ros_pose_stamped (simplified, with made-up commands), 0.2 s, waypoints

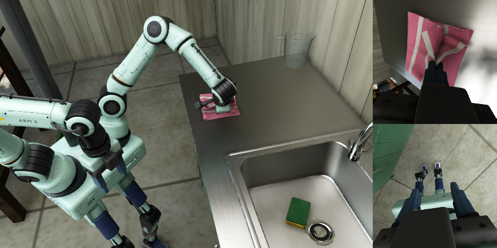R 275 -99 1092, 0 0 -100, 0 -100 0, 59. L 273 443 949, -40 47 -79, 51 -59 -62, 3. Camera 792 -337 1733, -50 54 -68, 80 59 -12
right_pose: {position: {x: 0.2748, y: -0.0986, z: 1.0920}, orientation: {x: -1.000, y: -0.001, z: 0.000, w: 0.001}}
right_gripper: {position: 0.0590}
left_pose: {position: {x: 0.2735, y: 0.4428, z: 0.9494}, orientation: {x: -0.886, y: -0.330, z: 0.114, w: 0.306}}
left_gripper: {position: 0.0029}

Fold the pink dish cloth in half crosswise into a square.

right_pose: {position: {x: 0.2752, y: -0.0976, z: 1.0921}, orientation: {x: -1.000, y: 0.002, z: 0.002, w: 0.000}}
left_pose: {position: {x: 0.2781, y: 0.4379, z: 0.9351}, orientation: {x: -0.882, y: -0.330, z: 0.116, w: 0.317}}
left_gripper: {position: 0.0024}
